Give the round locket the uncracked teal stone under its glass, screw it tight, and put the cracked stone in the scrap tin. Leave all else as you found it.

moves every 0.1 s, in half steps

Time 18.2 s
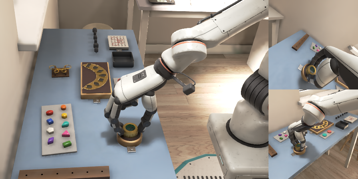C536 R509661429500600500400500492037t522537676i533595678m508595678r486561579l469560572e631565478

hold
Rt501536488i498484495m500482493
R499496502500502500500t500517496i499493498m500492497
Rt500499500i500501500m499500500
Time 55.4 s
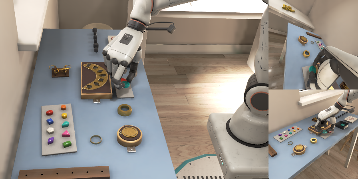C536 R503663486497600495447495416014t525541655i525588657m509564591r486560581l469559573e607566480

R501494498
R504474483500500506500
R508452465504502514500
R512452455505502525500t500506498m500500499r499501499
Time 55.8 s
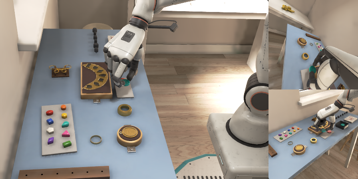C536 R504658482493600497447493416014t525541655i525588657m509564591r486560581l469559573e613565477

R513462451504502532500
R514478443500502534500
R514488433497504531500t501507497i501494497
R513494417493504520500t501508497i501493497m500500499r500501499
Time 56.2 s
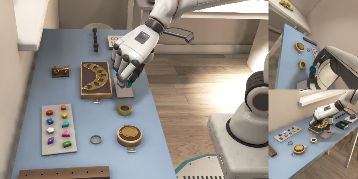C536 R505652470469595498447482417014t524541655i525588657m509563590r485560581l469559573e631565470

R512498405492504506500t501509497i501492497l500500499
R510500401490502497500t501510497i501491496
R510498401489502491500t501511496i502490495
R504498417494502482500
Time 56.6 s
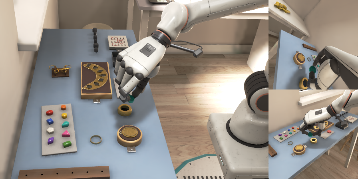C536 R507652449470595494445477420013t525541655i525588657m509563589r486561580l468559572e638566472

R500502429498502472500
R497510438500502466500r500500499
R496520442501502467500
R499534455502500478500
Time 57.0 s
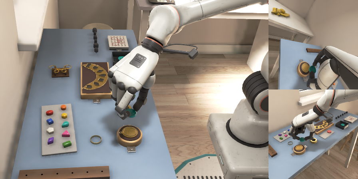C536 R508655434493600495440492421013t525541655i525588657m509563589r486561579l468559572e627565474

R503542469501500490500t501510496i501491496
R504536480i501490496
R503528487
R501514496
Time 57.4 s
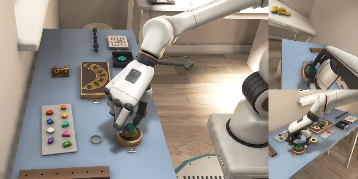C536 R509663429498600496440495420013t525541655i525588657m509563589r486561579l468559572e622565474

Rt500508497i501493497m500501499
Rt500505498i501495498
Rm500500501
Rr500500501l501500501
hold
